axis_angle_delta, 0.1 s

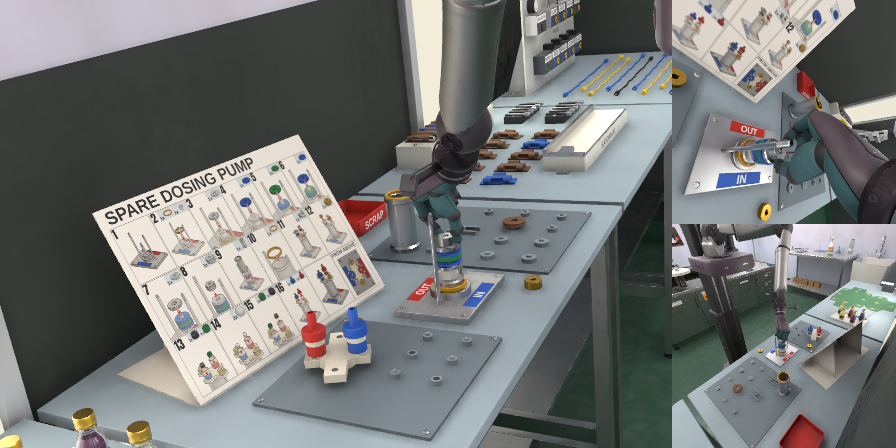R 485 -1 910, -13 -28 -95, 90 -43 0, 9, tips 13 30 124, 15 64 125, 6 45 63, -11 43 56, -22 42 51. Base. Camera -13 1120 1369, 50 -80 -32, -86 -49 -13

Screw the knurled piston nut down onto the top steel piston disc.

position: 0.3 0.5 0.0; rotation: 0.65 -0.36 0.67 0.4; gripper: 0.0; thumb: 0.6 0.6 -0.1; index: 0.1 -0.9 -0.2; middle: 0.0 0.0 0.0; ring: 0.0 0.0 0.0; little: 0.1 -0.1 0.1
base: 0.0 0.0 0.0
